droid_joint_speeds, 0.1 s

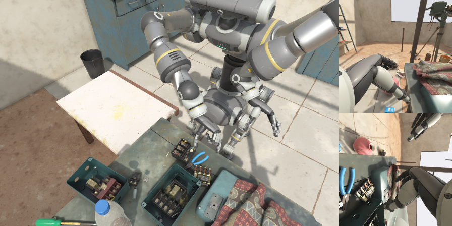R joints 151 0 -119 82 -61 12 121, 736 224 138, 61 27 -74, -40 92 0, 42, tips 12 2 104, 12 76 106, 5 36 62, -8 34 55, -18 33 50. L joints 9 147 18 144 71 -91 -149, 583 337 169, 62 30 -72, 33 -94 -11, 81, tips 13 10 103, 18 -89 104, 3 -89 105, -11 -90 102, -24 -88 86. Torso joints 84. Camera 1102 382 739, -50 -45 -74, -64 76 -2

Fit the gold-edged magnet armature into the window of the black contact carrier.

done
